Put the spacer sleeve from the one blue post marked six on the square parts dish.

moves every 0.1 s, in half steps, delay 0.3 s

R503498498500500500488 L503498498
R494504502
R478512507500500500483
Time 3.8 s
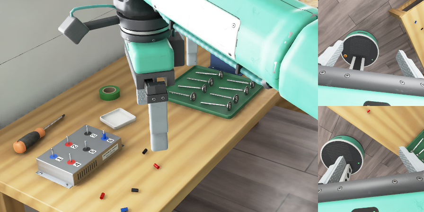C531 R512622509501600500481501598110e590573558 L497597401500600499481501598110e556558330

R454526516
R429540523501500502488
R417552527
R414556527501500502488
R415560528
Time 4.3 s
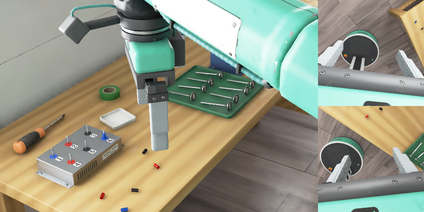C531 R504626511501600500481501598077e587572556 L497597401500600499481501598110e556558330

R415562528500500503489
R417568527
R421572526500500503488
R429578523
R433584522500500503488
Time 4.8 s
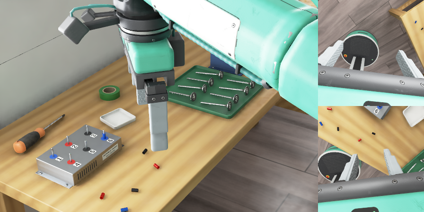C531 R483641518502600500481500598052e570571549 L497597401500600499481501598110e556558330

R447584516
R464582513
R479564506
R491544502 L504498499
R499520498
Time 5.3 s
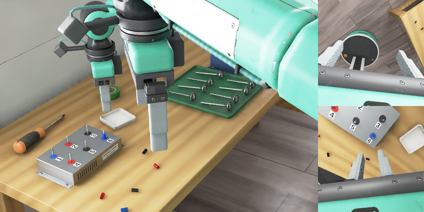C531 R464663525501600500481501598028e552578541 L497597401500600499481501598110e556557330

R503508498
R503498498501500502500
hold
R502496499
hold
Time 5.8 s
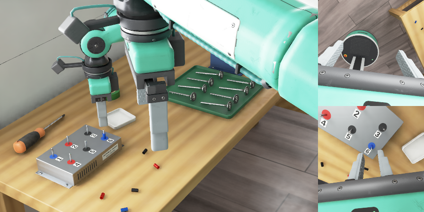C531 R461674526500600500481501598028e547583539 L497597401500600499481501598110e556557330

hold
R504494499
hold
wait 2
R502514499
R502532499
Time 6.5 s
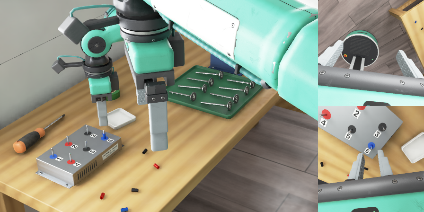C531 R461673526500600500481500598028e547583539 L497597401500600499481501598110e556557330

R502544499
R502546499
R502534499
R502518499
hold
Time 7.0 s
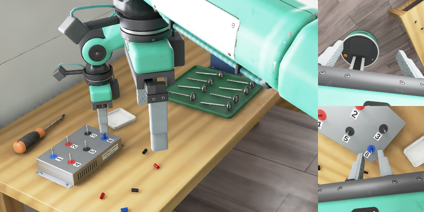C531 R461678526500600500481500598028e546585539 L497597401500600499481501598110e556557330

hold
R502496499500500500472
hold
hold
R503498498
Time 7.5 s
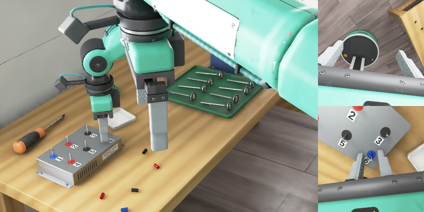C531 R461685526500600500481500598028e544588538 L497597401500600499481501598110e556557330

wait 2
R503484498
R503468498
R503450498
R505442503
R509446534
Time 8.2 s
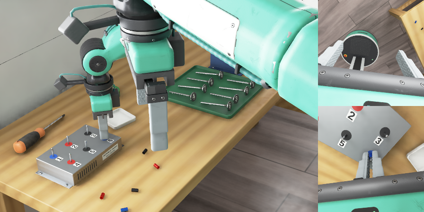C531 R461684526500600500481500598007e544587538 L497598401500600499481501598110e556558330

R511458570
R515480597
R517496606e516518520
R516514604
R514530596
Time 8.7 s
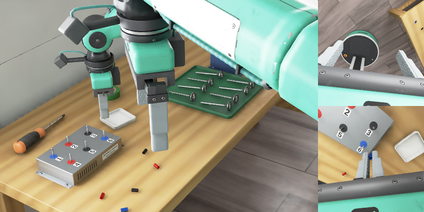C531 R462672533500600500481500598007e550584542 L497597401500600499481501598110e556557330

R510552568
R508564539
R504554515
R502534503
R503514498
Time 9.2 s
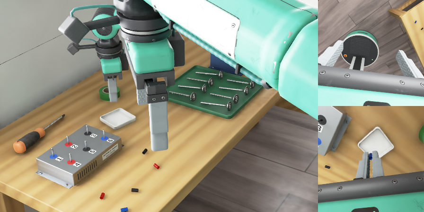C531 R465678559501600499481501598007e553592547 L497597401500600499481501598110e556557330

hold
hold
hold
hold
hold
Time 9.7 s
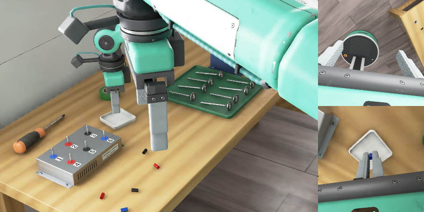C531 R466687561500600500481500598007e551596547 L497597401500600499481501598110e556557330

hold
hold
R502496496
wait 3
R504504499
R506512498
R506518498
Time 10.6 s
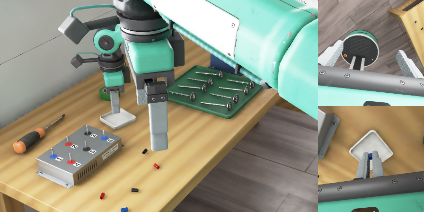C531 R466687561500600500481500598007e551596547 L497597401500600499481501598110e556557330

R504518499
R502514499
R503508498
hold
hold
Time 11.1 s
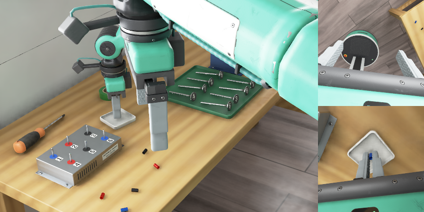C531 R466692561500600500481500598007e550597547 L497597401500600499481501598110e556557330

R502496499
hold
R502498499500500500521
hold
hold
hold
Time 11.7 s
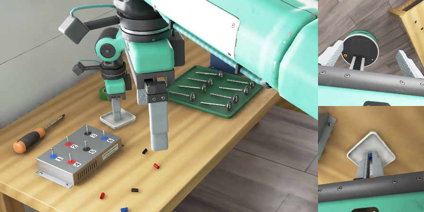C531 R466693561500600500481500598007e550598546 L497597401500600499481501598110e556557330

R503494498
R504480499
R504464499
R503436498
R503416498501500502522
R503404498
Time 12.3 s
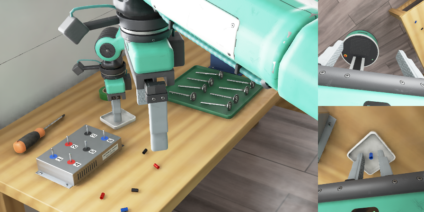C531 R466692561501600500481500598028e550597547 L497597401500600499481501598110e556557330

R504408499
R503430500
R503454500
R503476498
R503490498
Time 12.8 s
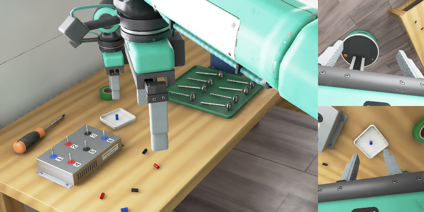C531 R466673561499600500481500598050e556590549 L497597401500600499481501598110e556557330

hold
hold
hold
hold
hold
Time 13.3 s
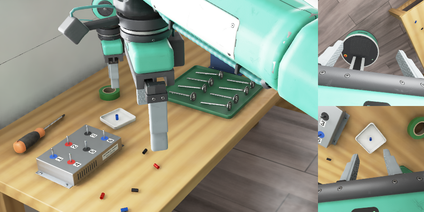C531 R466665561500600500481500598050e557588549 L497597401500600499481501598110e556558330

hold
hold
hold
hold
hold
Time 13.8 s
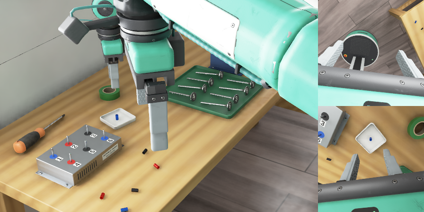C531 R466665561500600500481500598050e557588549 L497597401500600499481501598110e556557330

done
